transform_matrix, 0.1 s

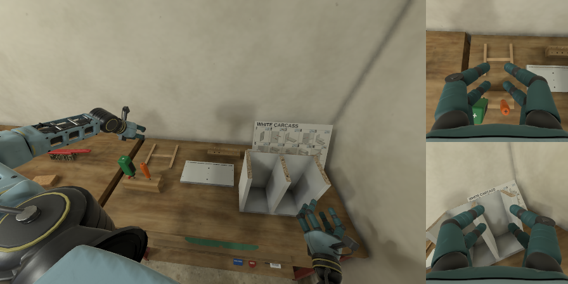R 491 -99 293, 97 25 -2, 24 -92 -30, 40, tips 18 -28 131, 19 28 131, -19 28 131, -19 -28 131. L 404 667 303, 54 30 -79, 48 -88 0, 22, tips 19 19 131, 19 -19 131, -19 -19 131, -19 19 131. Base. Head 34 43. Camera 120 48 791, 61 41 -68, 56 -83 0
right matrix: 0.097 0.237 0.967 0.491 -0.286 -0.924 0.255 -0.099 0.953 -0.301 -0.022 0.293; gripper: 0.040; thumb: 0.018 -0.028 0.131; index: 0.019 0.028 0.131; middle: -0.019 0.028 0.131; ring: -0.019 -0.028 0.131
left matrix: 0.690 0.484 0.539 0.404 0.382 -0.875 0.296 0.667 0.615 0.001 -0.789 0.303; gripper: 0.022; thumb: 0.019 0.019 0.131; index: 0.019 -0.019 0.131; middle: -0.019 -0.019 0.131; ring: -0.019 0.019 0.131
base: 0.000 0.000 0.000
head: 0.593 0.745

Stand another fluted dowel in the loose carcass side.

right matrix: 0.098 0.236 0.967 0.493 -0.286 -0.924 0.255 -0.099 0.953 -0.302 -0.023 0.293; thumb: 0.018 -0.028 0.130; index: 0.019 0.029 0.131
left matrix: 0.690 0.484 0.538 0.405 0.382 -0.875 0.297 0.667 0.614 0.001 -0.789 0.303; middle: -0.019 -0.018 0.131
base: -0.007 0.011 -0.108
